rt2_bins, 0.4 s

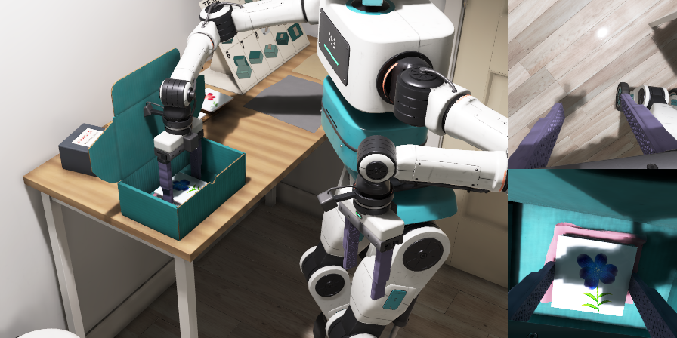R 474 -93 39, 0 0 -100, -71 -70 0, 99. L 209 440 174, 0 0 -100, 26 -97 0, 78. Base. Camera 615 1375 1106, -17 -80 -57, -98 21 0

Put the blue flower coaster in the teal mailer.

0 127 128 121 128 128 128 79 128 128 128 128 128 128 99 128 128 128
